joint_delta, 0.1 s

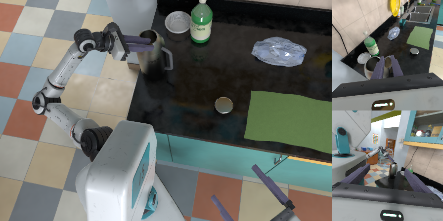R joints 41 33 12 127 -56 83 -11, 307 -111 460, -2 100 -7, 100 2 -1, 128. L joints 131 119 -94 120 -83 75 -7, 392 496 317, 79 -15 -59, -18 -98 0, 24. Torso joints 349. Camera 128 -137 1279, 16 35 -92, 83 -55 -6

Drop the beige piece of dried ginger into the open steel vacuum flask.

L496524518499510515479497
